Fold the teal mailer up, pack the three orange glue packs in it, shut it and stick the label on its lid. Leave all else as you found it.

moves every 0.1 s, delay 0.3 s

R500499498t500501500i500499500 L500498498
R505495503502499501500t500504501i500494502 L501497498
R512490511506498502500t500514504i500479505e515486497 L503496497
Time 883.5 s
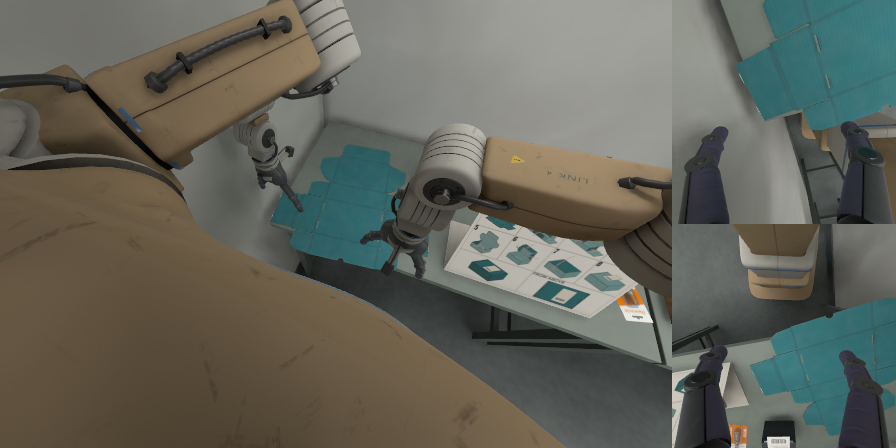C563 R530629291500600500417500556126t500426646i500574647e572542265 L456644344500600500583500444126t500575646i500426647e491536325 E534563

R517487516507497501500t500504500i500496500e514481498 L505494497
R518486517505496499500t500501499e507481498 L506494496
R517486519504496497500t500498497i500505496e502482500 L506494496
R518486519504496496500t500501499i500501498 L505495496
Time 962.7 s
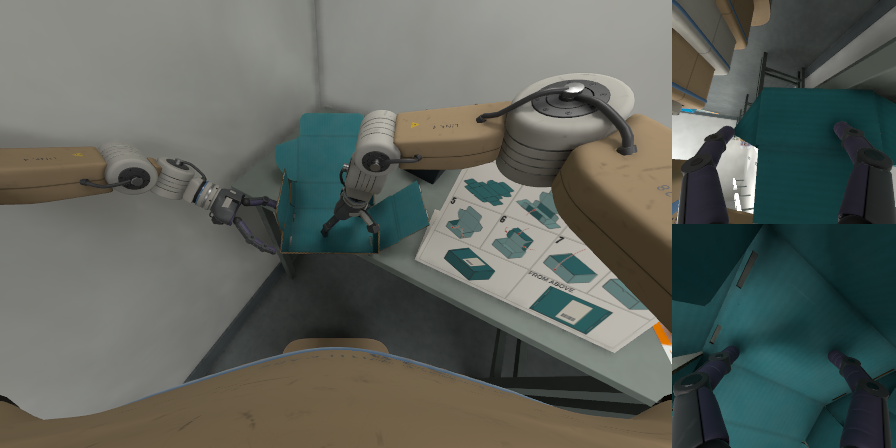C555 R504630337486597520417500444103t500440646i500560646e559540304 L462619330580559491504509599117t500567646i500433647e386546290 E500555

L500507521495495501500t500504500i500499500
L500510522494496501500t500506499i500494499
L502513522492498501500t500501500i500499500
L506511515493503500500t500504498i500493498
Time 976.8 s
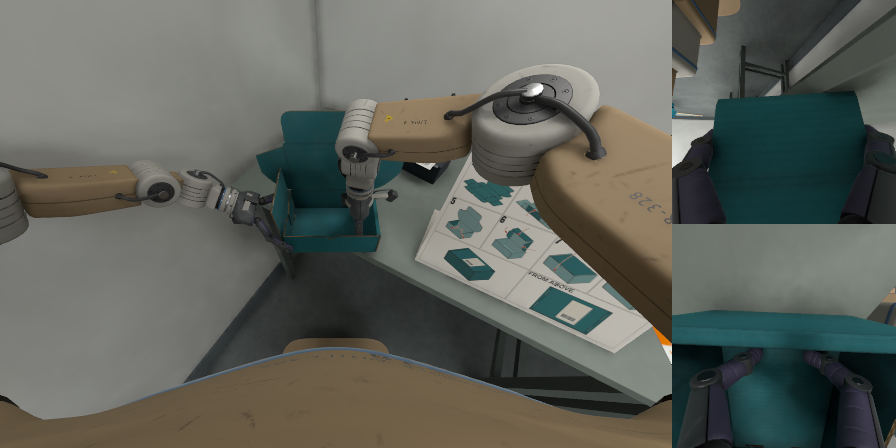C555 R513631335504600503501503400045t500467646i500529644e548537302 L469625335584555502499498600126t500587636i500423642e387553289 E500555

Lt500502498i500498500
Ri500506504 Lt500504497i500496500
Ri500506504 Lt500509494i500489494
Ri500507504 Lt500512492i500481487
Rt500500501 Lt500509494i500483487
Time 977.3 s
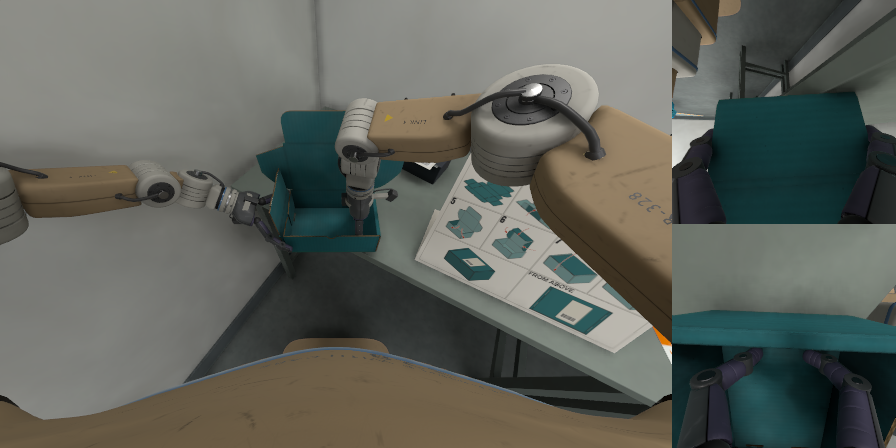C555 R513631335504600502501502400046t500467646i500529645e548537302 L469625335584555502499498600126t500589634i500419641e387553289 E500555

Ri500508504 Lt500505496i500491493
L490496498500500502500t500499501i500506503
Ri500509504 L470492498499499505500t500495504i500510506
Rt500500499 L453489498499499508500i500510506
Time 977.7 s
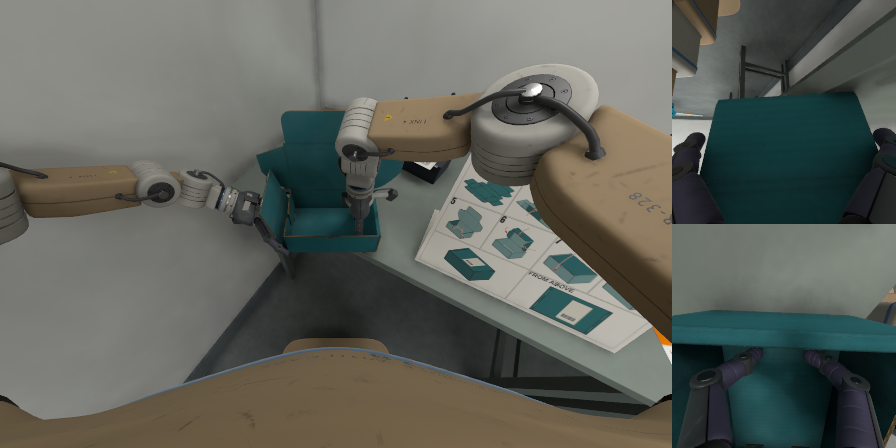C555 R513630335504600502501502400046t500467646i500530646e548537302 L469625335584555502499498600126t500601627i500406633e387553289 E500555

L449488498498499509500t500495503i500509505
R500507498i500509503 L456487492498500508500t500494504i500509505
Ri500510504 L470485481499500507500t500494504i500509505
Ri500510503 L481484471500500505500t500493507i500498501
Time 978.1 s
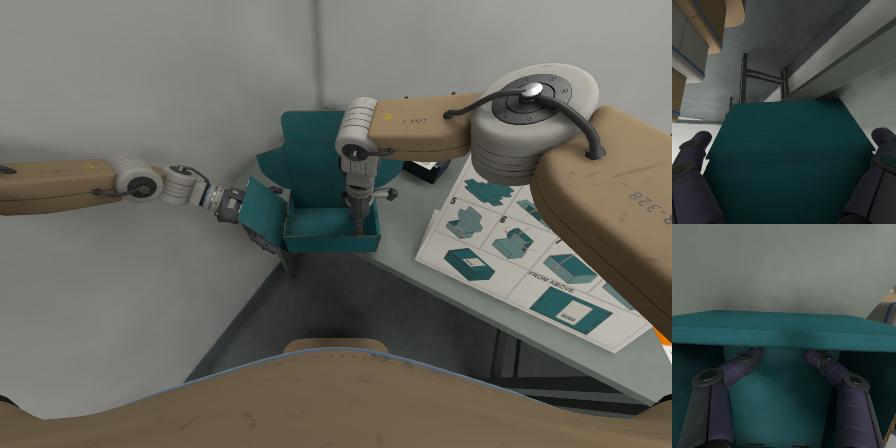C555 R513630335504600502501502400045t500468646i500530646e548537302 L456622334579561502498499600126t500597630i500414638e380546285 E500555

Ri500510503 L485484468500500505500t500493507
Ri500511503 L485484468499501505500t500492507i500498500
L486484469499501505500t500499501i500506503
L495481476500501505500t500494502i500517507
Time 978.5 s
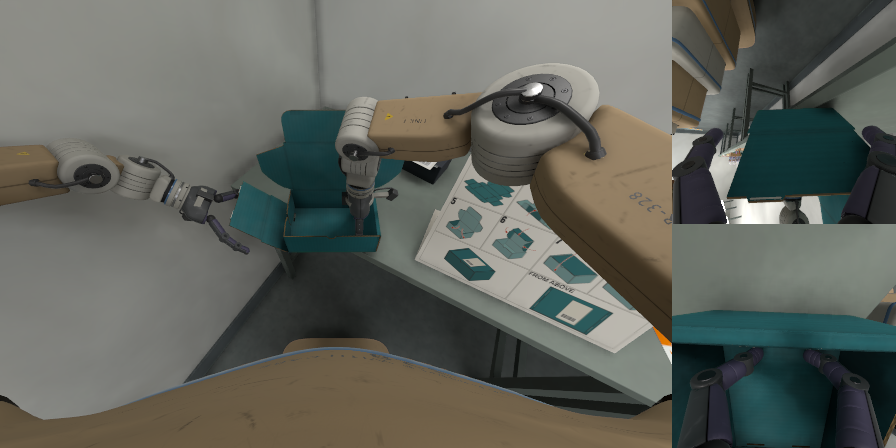C555 R513630335504600502501502400046t500468646i500530647e548537302 L443617326574567503497499600126t500590636i500419642e371539275 E500555

Ri500512503 L511476489500501505500t500497501i500504501e499484498
L525473499499501506500t500492504i500508503e509482513
L531474502499500506500t500484507i500519505e516482519
L533477502499500506500t500483507i500523506
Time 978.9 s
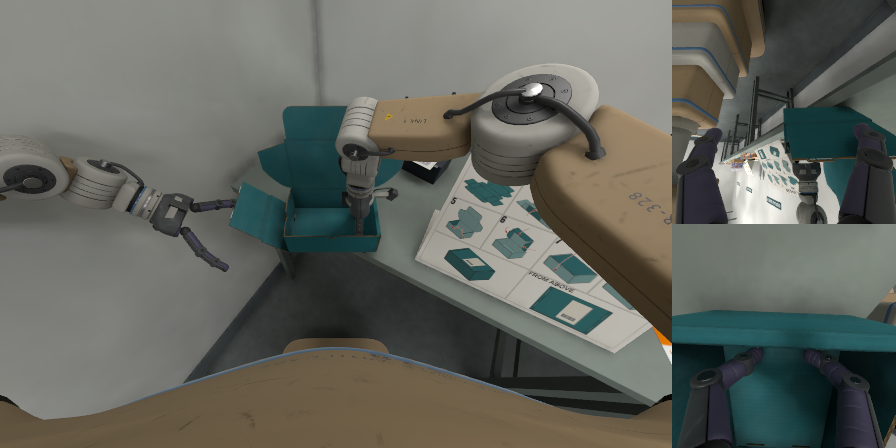C555 R513630335504600502501502400046t500468646i500530646e548537302 L439610315569572502497499600126t500583640i500426646e366534268 E500555

Rt500500501i500512503 L533481502500500505500t500481507i500526506
L535485502500500505500t500504499i500487496
Ri500513503 L536489502500500505500t500510497i500480495
L534494502500501507500t500507498i500486496
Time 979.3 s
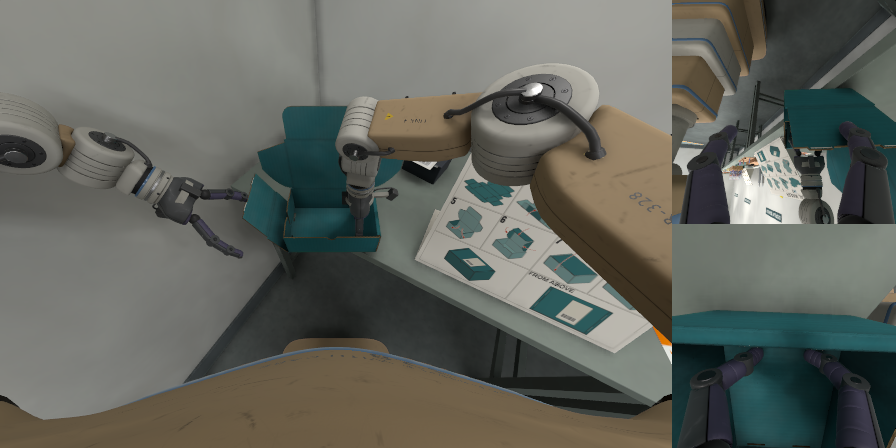C555 R513630335504600502500502400046t500468646i500531646e548537302 L451601316562578501497500600106t500567647i500444651e373527276 E500555

L531498503500501509500t500496501i500504500
L528504504500500510500t500487503i500519502
L525508504500500511500t500480503i500529502e540489523
Ri500513503 L523511503500500511500t500483502e542490521
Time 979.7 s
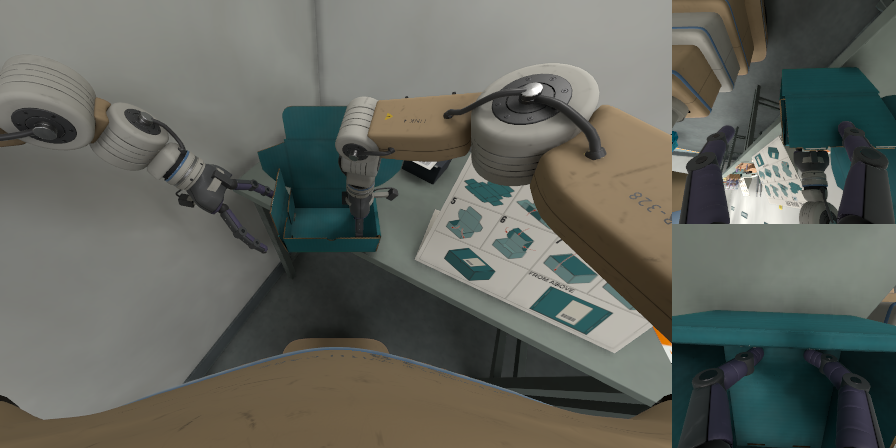C555 R513630335504600502500502400046t500468647i500531646e548537302 L465597318555583501498500600122t500572647i500433648e385522287 E500555

Rt500499499i500514503 L522513502500500511500t500482500i500522498
L521515501500500511500t500510496i500478496
L520517499500501511500t500516495i500473497
L518520499500501512500t500520495
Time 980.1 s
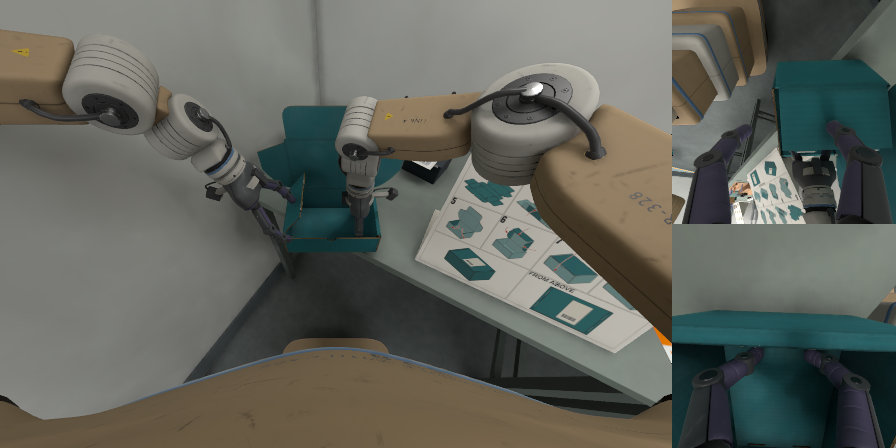C555 R513630335504600502500502400046t500468647i500531646e548537301 L474602320542591501497500600078t500554650i500460650e401518295 E500555

L514522500500500512500t500512496
L511524500500500512500
L506526499500500513500
Ri500515503 L500524499500500513500t500499500
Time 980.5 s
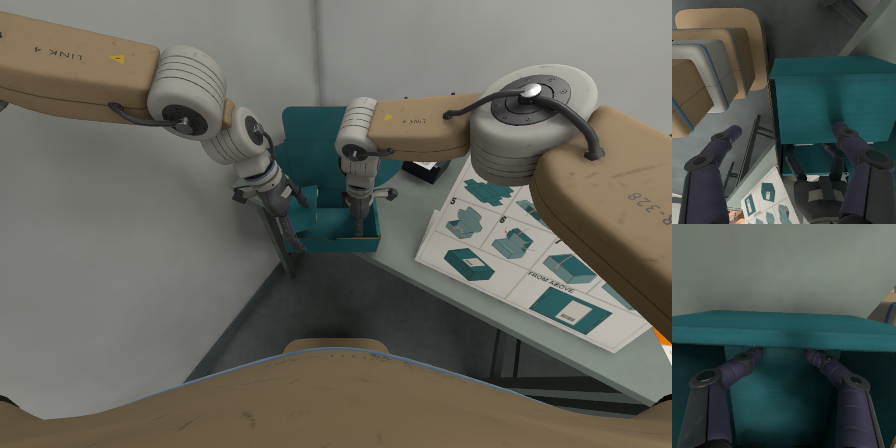C555 R513630335504600502500502400047t500468646i500531646e547537301 L481609320526596501498500600113t500568645i500438647e419519301 E500555

L494522499500500512500t500497501
Rt500500501 L489520499500500512500t500495502
L484519498499500512500t500494503
L486513498499500510500t500493503
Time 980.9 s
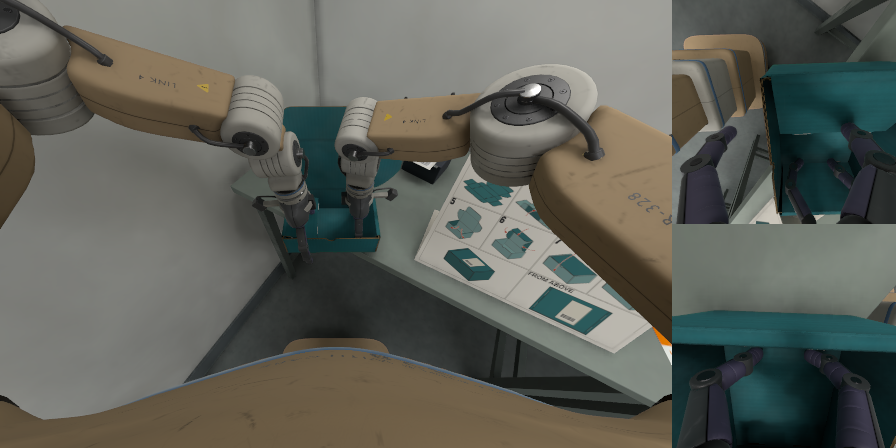C555 R512630335504600502500502400047t500468646i500531646e547537301 L482620320509600501498500600120t500573643i500436647e433523302 E500555

L492505498t500493503
Lt500494502
L499499499t500494502
Lt500495501
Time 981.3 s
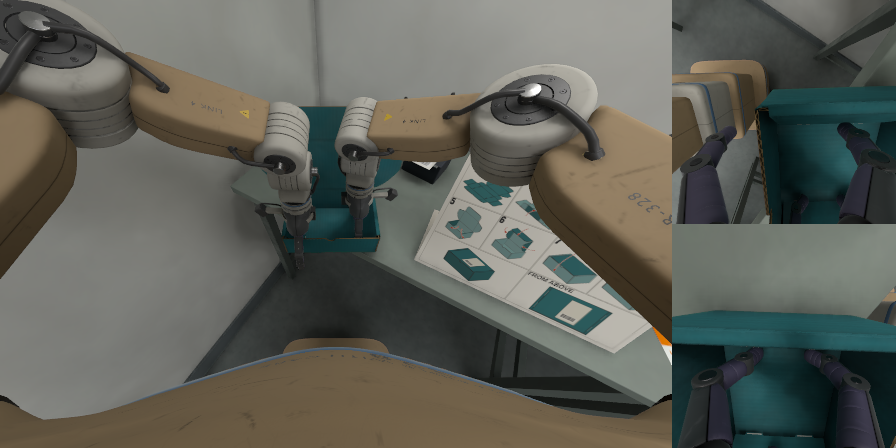C555 R512630335504600502500502400047t500468646i500531646e547537301 L476627320494600500498500600116t500568645i500436647e439526302 E500555

R501500498501500499500i500516503 L501498499500500501500
R504488500i500516502 L502497499500501502500
R511483501500500498500 L497495499500501502500
R520484500499500496500t500502499i500502499 L486495498
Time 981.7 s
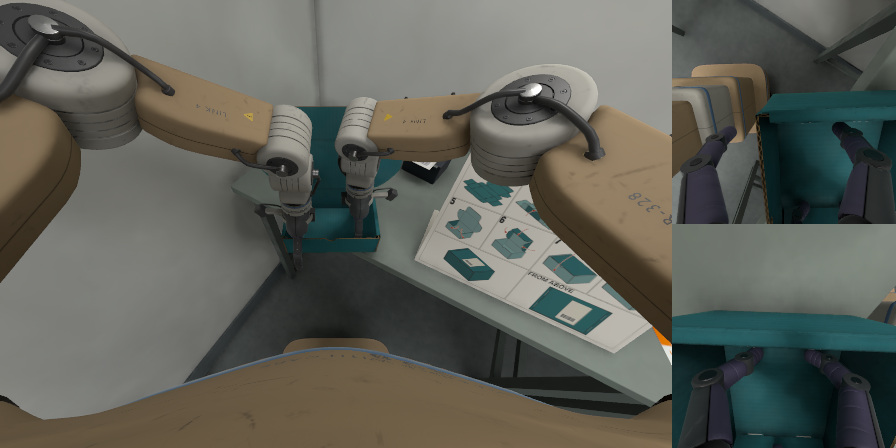C555 R512630335504600502500502400047t500468646i500531647e547537301 L476627320494600500499500600111t500564647i500436647e440526302 E500555

R521493498498500496500t500511497i500479496 L481496498t500501500
R514498498t500519494i500463490 L484499499t500501499
R514502500t500525492i500456486 L485502501t500502499
R513504500t500520493i500464487 L488504501
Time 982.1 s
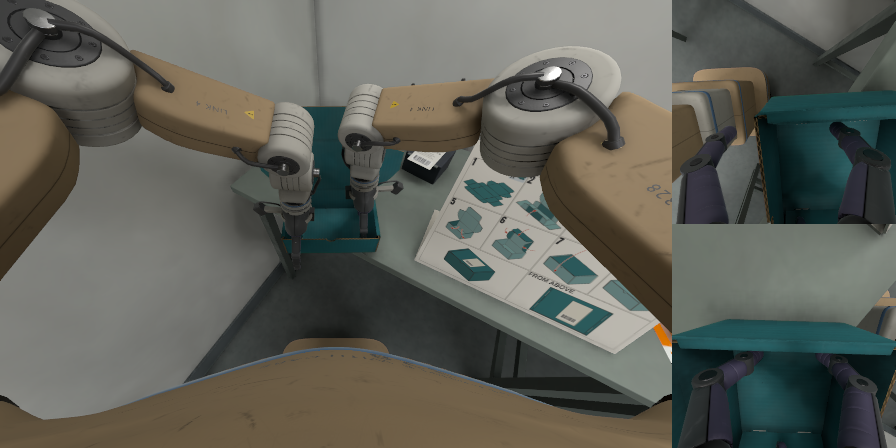C555 R517625335507600501501501400060t500468646i500545648e549533301 L474625319492600500501500600109t500562647i500436647e437524302 E500555

R513506499t500506498i500486496 L489504500t500501500
R514506499t500492503i500507505 L487506499
R517508498t500487505i500515508 L484508500500495503500
R520512499t500486506i500518508 L482511501
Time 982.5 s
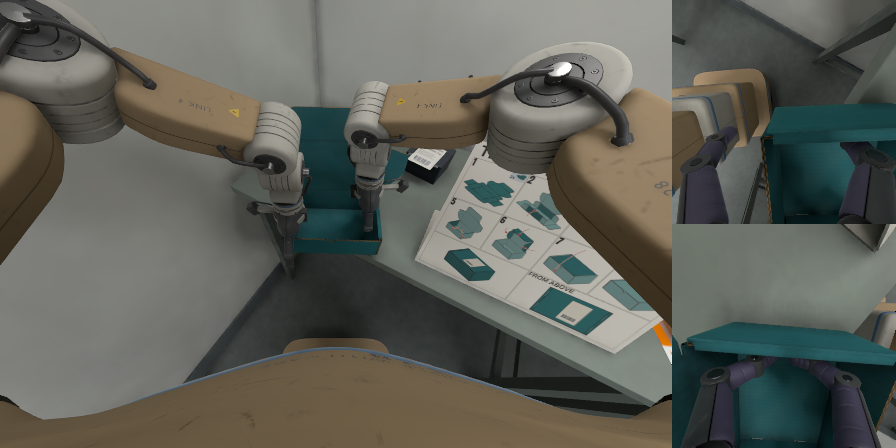C555 R519626336507600500501500400000t500490639i500504636e551534302 L472626319493600500504500600112t500565646i500436647e435524302 E500555

R521513499t500485506i500520508 L482511501t500497501
Rt500487505i500521508 Le498506501
Rt500490503i500521508 L486507501t500495502
Ri500522508 Lt500494503
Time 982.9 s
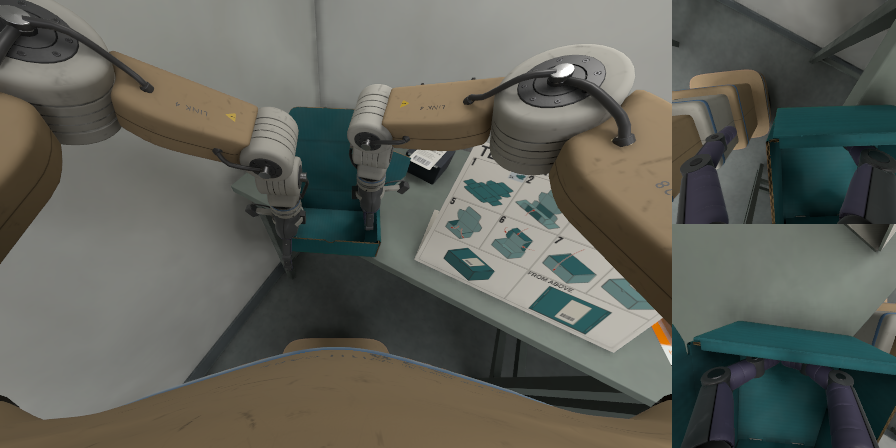C555 R520627336506600501502501400005t500484641i500505638e553535303 L471628320494600503507497600115t500568645i500436647e435525303 E500555

Rt500495502i500522509 Lt500493503
Rt500497501i500522509
R512506499 L490504500t500493502
R505502499t500498500i500522509 L497500500t500493502
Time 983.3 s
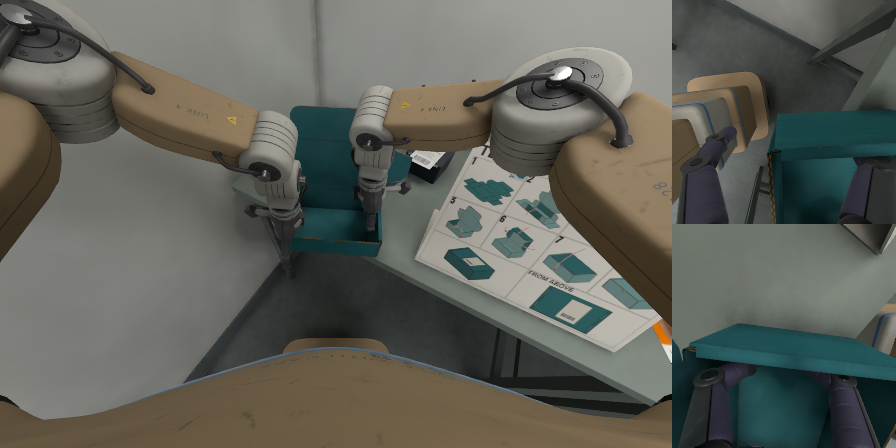C555 R520627336506600500501500400019t500472645i500507638e552535303 L470628320493600504508496600115t500567645i500436647e435524303 E500555

R502500498 L499498500t500493502
R502501498i500521508 L499500499t500493502
R503503497 L497502498
R504504497 L496503497t500496501
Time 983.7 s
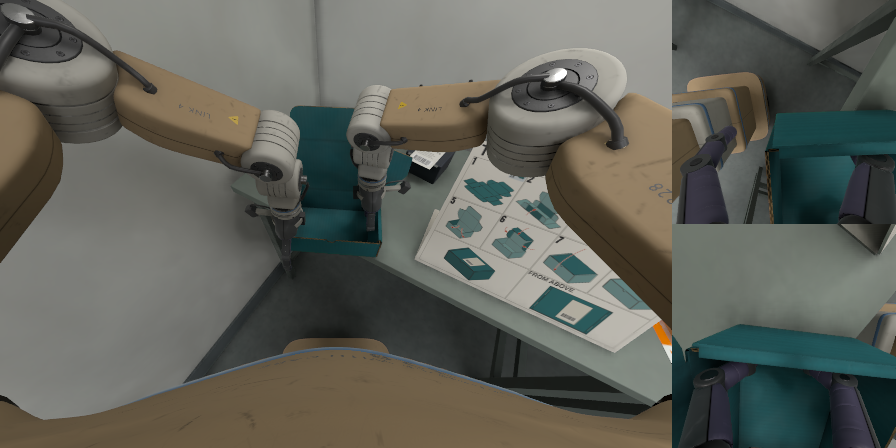C555 R520627336508600500500500400023t500471646i500511640e550535302 L471627320491600503505497600112t500565646i500436647e437524302 E500555

R506504497 L494503498
R509505497t500499500 L491505498
R513506497 L487506498
R518508497 L482507498t500496501
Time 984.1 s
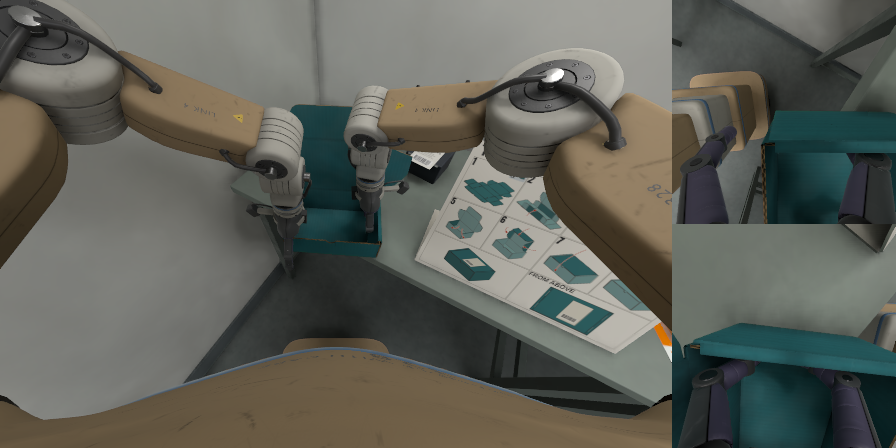C555 R519627336508600501500501400029t500470646i500515642e550535302 L471627320491600502503498600111t500564647i500436647e437525302 E500555

R520509498i500516505 L481508499t500496501
Rt500499500i500521506 L481507500t500495501
Ri500524507
Ri500528507
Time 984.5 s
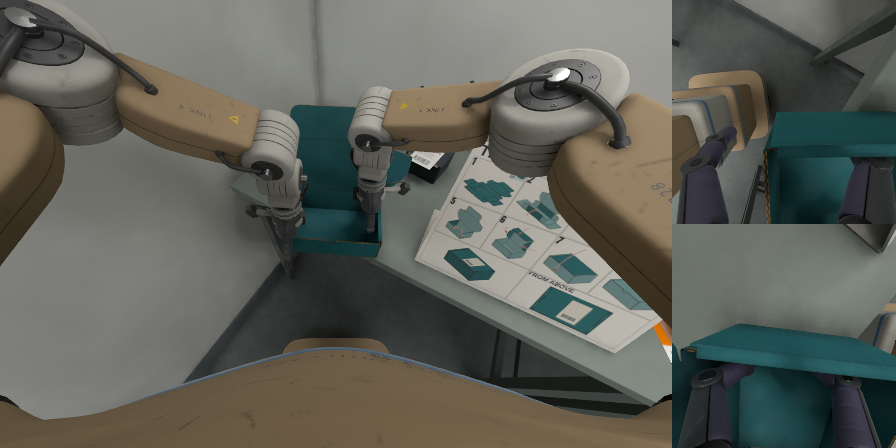C555 R520628336506600500500500400028t500469646i500514641e553535303 L471628320494600503506497600112t500565646i500436647e435525303 E500555

Ri500532507
Ri500536507
R516508498t500498500i500539507
Ri500542507 Lt500494502
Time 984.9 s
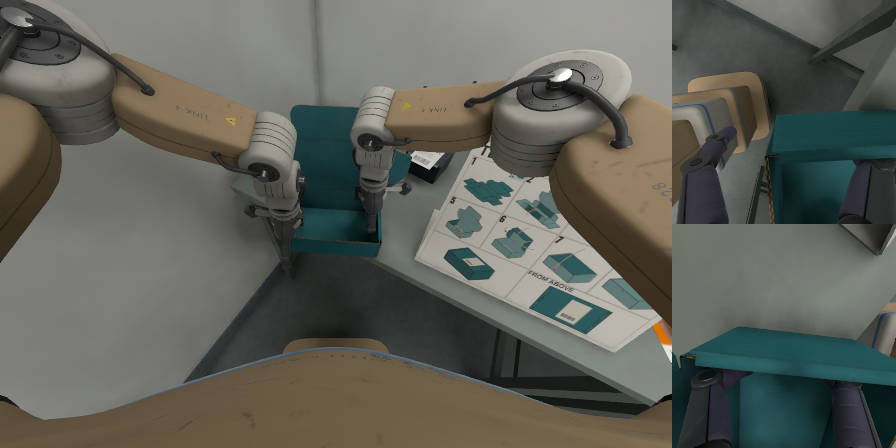C555 R521628336506600500499500400029t500469646i500515641e553535303 L470628320493600504509497600113t500565646i500436647e435525303 E500555

Rt500497501i500545506
R510504498i500546504 L489502500
R498496498t500496500i500535498 L499496500
R495494497 L502494500
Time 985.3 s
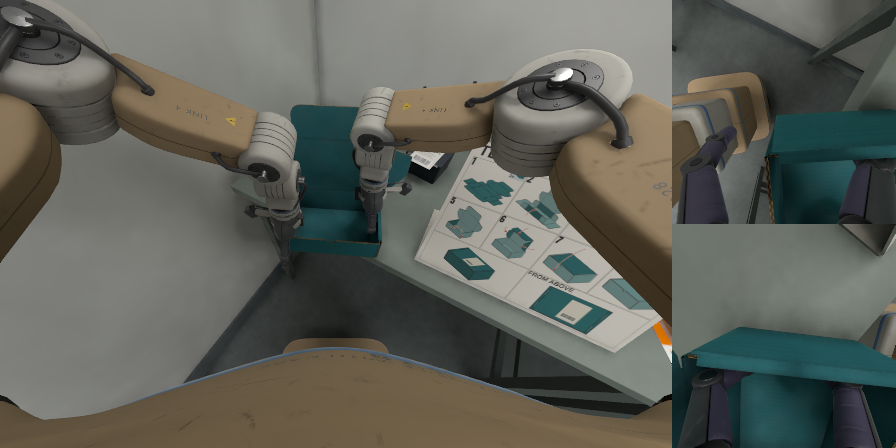C555 R522628336507600501499501400043t500470646i500529648e553535303 L470628320493600504508496600112t500565646i500436647e434525303 E500555

R496494497i500520496
Rt500498500i500505498 Lt500499500
Ri500495500 L500499498t500501500
Ri500489501 Lt500502500
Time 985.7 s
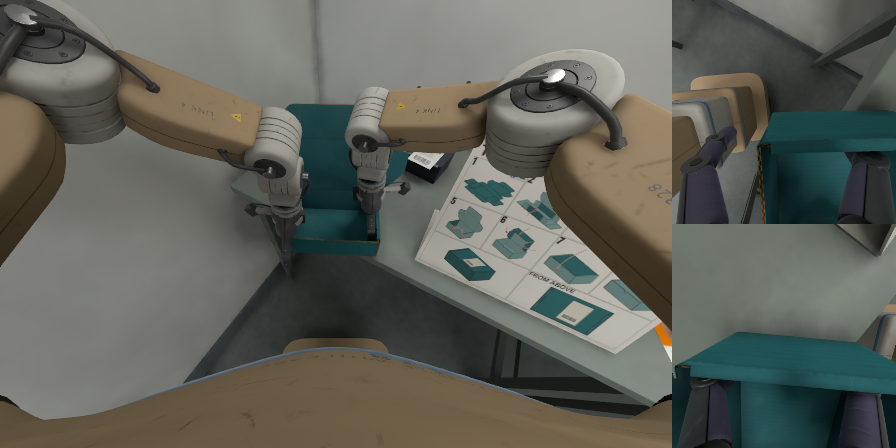C555 R520627336509600500499501400076t500466646i500559647e550535302 L470627320491600501502499600107t500560647i500436647e436524302 E500555

Rt500501500i500485501 Lt500503500
Rt500502500i500483500 Lt500503499
Ri500484499 Lt500503499
Ri500485499
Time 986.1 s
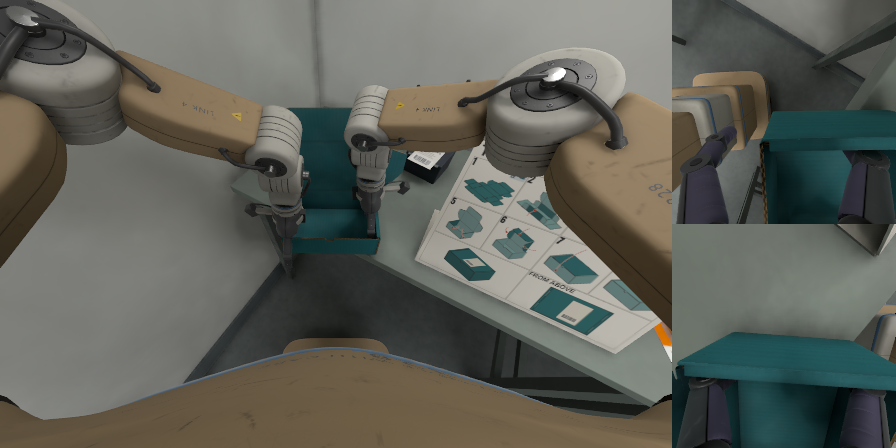C555 R520627336509600500500500400068t500466646i500550647e550535302 L470627319491600500500500600109t500561647i500436647e436525302 E500555

R501495498504500500500i500488499 L500497497t500502499
R501490498510500500500t500497500i500495499 L500494495t500502499
R502485499514500501500t500495500i500502500 L501491494500501500500
R501484499516499501500t500498500i500502500 L501491493
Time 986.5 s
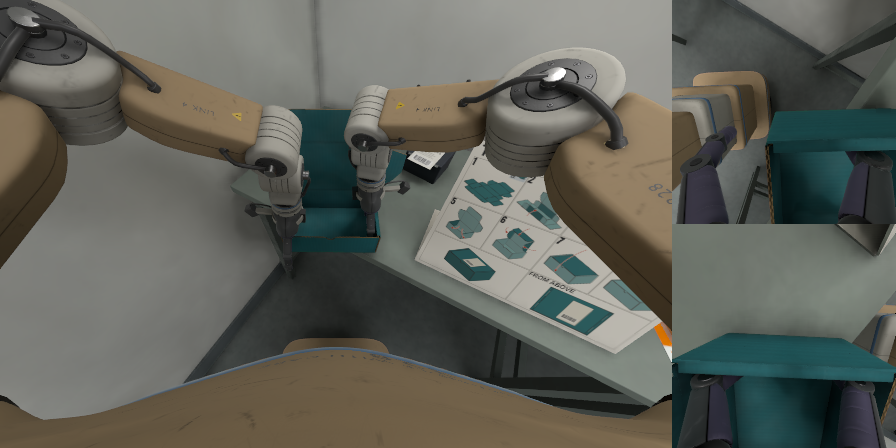C555 R520626336509600502500502400049t500467646i500533646e551534302 L470627319491600500500500600111t500564646i500436647e436524302 E500555

R501484499516499501500t500493500i500509501 L501491492
R500484499516500501500t500497500i500503501 L500491492
R500485499516500501500t500490499i500509500 L500491493500500500500
R500485499516500500500t500491499 L500492493500501500500
